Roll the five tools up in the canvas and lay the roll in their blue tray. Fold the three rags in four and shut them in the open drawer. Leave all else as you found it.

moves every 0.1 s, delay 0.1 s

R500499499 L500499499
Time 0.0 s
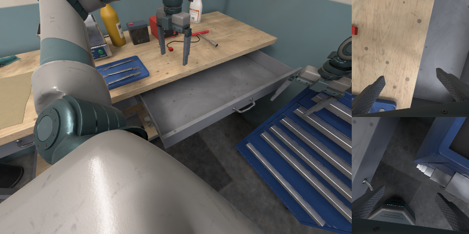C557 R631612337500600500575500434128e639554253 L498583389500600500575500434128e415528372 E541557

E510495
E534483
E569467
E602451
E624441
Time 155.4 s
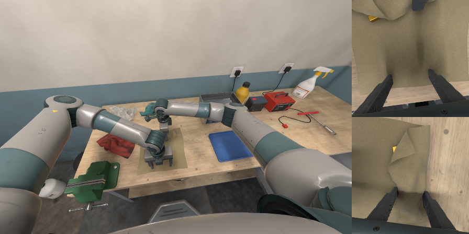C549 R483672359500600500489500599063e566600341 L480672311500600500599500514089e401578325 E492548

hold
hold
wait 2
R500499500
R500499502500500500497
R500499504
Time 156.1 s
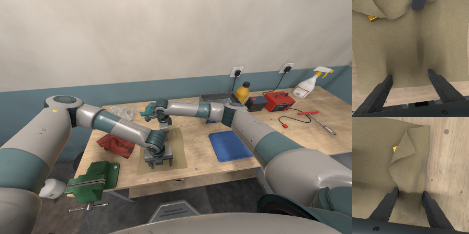C549 R483672359500600500489500599060e566600341 L480672311500600500599500514089e401578325 E492548

R499499506
R499499506501500501500
R499500507501500501497
R499500507
R499500507500500500500
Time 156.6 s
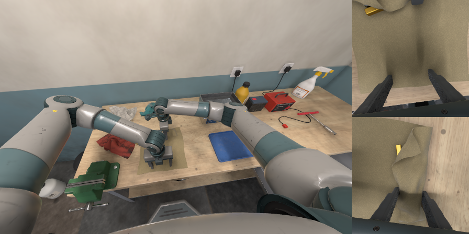C549 R483671362500600501489499599055e565600342 L480672311500600500599500514089e401578325 E492548

R499499507
R499499507500499500497
R499499506501499500508
R501499498501500500490 L500499499
R501499496501501500497
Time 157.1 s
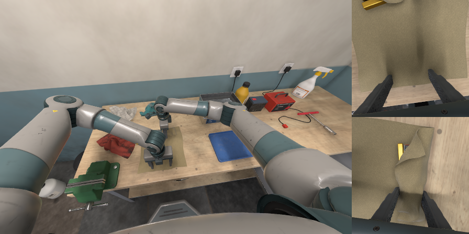C549 R482672364500600500487500599055e564599342 L480672311500600500599500514089e401578325 E492548

hold
hold
hold
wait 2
R500500499500500500497
hold
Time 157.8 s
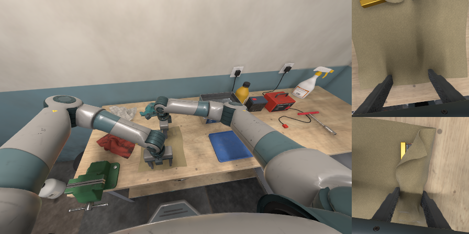C549 R483671363500600500488500599053e565600342 L480672311500600500599500514089e401578325 E492548

hold
hold
R500499500500500500494
hold
R500500501
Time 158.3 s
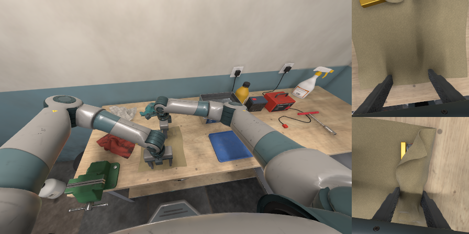C549 R482671364500600500488500599052e565600342 L480672311500600500599500514089e401578325 E492548

R500500501
R500500502
hold
R500499502
hold
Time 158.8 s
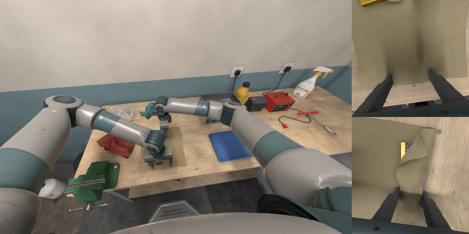C549 R482672364500600500487500599052e564599342 L480672311500600500599500514089e401578325 E492548

hold
hold
R500500501
hold
hold
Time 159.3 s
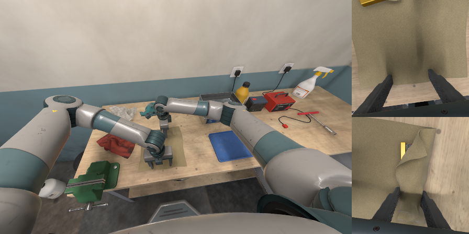C549 R482671365500600500487500599052e564599342 L480672311500600500599500514089e401578325 E492548

R500500501
R500500502
hold
hold
hold
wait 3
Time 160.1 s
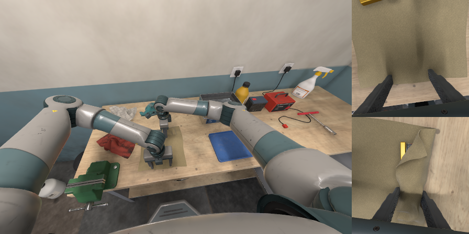C549 R482672365500600500487500599052e564599342 L480672311500600500599500514089e401578325 E492548

hold
hold
hold
hold
hold
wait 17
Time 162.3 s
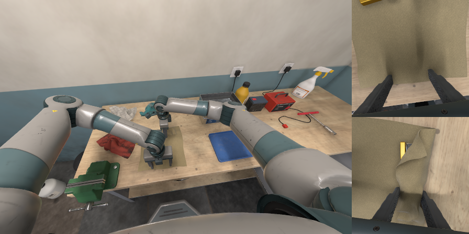C549 R482672365500600500487500599052e564599342 L480672311500600500599500514089e401578325 E492548

hold
hold
hold
hold
hold
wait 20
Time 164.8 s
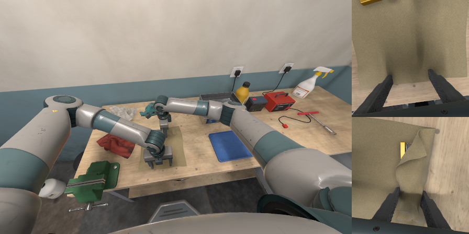C549 R482672365500600500487500599052e564599342 L480672311500600500599500514089e401578325 E492548

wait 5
L499493499500498500500
L497486499500496500500
L495479500501494500500
L493476499500492501497
L489476500500490501500
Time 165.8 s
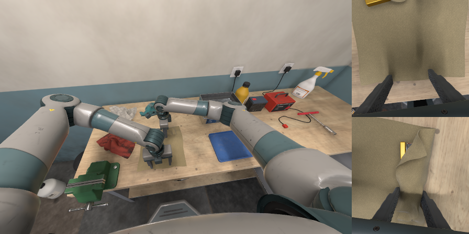C549 R482672365500600500487500599052e564599342 L479669311500600500598500518089e400576325 E492548

L484477501500488501497
L477478502500486500500
L470479504500484500496
L463480506500481500500
L459481508500479500497
